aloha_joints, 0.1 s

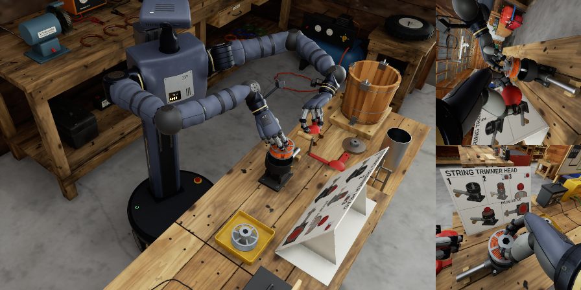R joints 99 -4 -89 88 53 -85 127, 536 193 1050, 19 46 -87, 92 -38 0, 31, tips 15 20 124, 23 64 125, 5 67 125, -10 43 56, -22 42 51. L joints 118 77 -116 92 -32 60 74, 536 338 1050, 52 -25 -82, 13 97 -21, 44, tips 15 -16 124, 24 -75 125, 6 -75 125, -10 -43 56, -22 -42 51. Torso joints 651. Base. Camera 1269 -580 1971, -61 41 -67, 54 84 3
[2.056, 1.342, -2.017, 1.608, -0.565, 1.047, 1.294, 0.46, 0.015, -0.016, 0.124, 0.024, -0.075, 0.125, 0.006, -0.075, 0.125, -0.010, -0.043, 0.056, -0.022, -0.042, 0.051, 1.725, -0.078, -1.545, 1.543, 0.922, -1.486, 2.224, 0.32, 0.015, 0.020, 0.124, 0.023, 0.064, 0.125, 0.005, 0.067, 0.125, -0.010, 0.043, 0.056, -0.022, 0.042, 0.051, 0.651, 0.000, 0.000, 0.000]

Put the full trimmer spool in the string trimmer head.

[2.056, 1.343, -2.017, 1.609, -0.566, 1.047, 1.294, 0.31, 0.016, -0.043, 0.118, 0.022, -0.061, 0.122, 0.006, -0.062, 0.121, -0.010, -0.043, 0.056, -0.022, -0.042, 0.051, 1.713, -0.085, -1.557, 1.537, 0.917, -1.489, 2.219, 0.17, 0.017, 0.052, 0.114, 0.022, 0.048, 0.120, 0.005, 0.051, 0.119, -0.011, 0.043, 0.056, -0.021, 0.042, 0.051, 0.651, 0.000, 0.000, 0.000]
